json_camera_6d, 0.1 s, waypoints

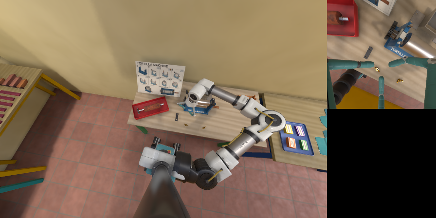R 201 5 919, 1 35 94, 99 15 -7, 43, tips 0 -28 168, 24 14 168, -24 14 168. Base. Camera 1019, 0 -36 -93
{"arm": {"position": [0.201, 0.005, 0.919], "rotation": [0.166, -0.925, 0.341, 0.986, 0.151, -0.069], "gripper": 0.043, "thumb": [0.000, -0.028, 0.168], "index": [0.024, 0.014, 0.168], "middle": [-0.024, 0.014, 0.168]}, "base": [0.000, 0.000, 0.000]}

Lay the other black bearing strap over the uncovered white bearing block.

{"arm": {"position": [0.144, 0.048, 0.979], "rotation": [0.157, -0.929, 0.335, 0.986, 0.129, -0.102], "gripper": 0.043, "thumb": [0.000, -0.028, 0.168], "index": [0.024, 0.014, 0.168], "middle": [-0.024, 0.013, 0.167]}, "base": [0.000, 0.000, 0.000]}
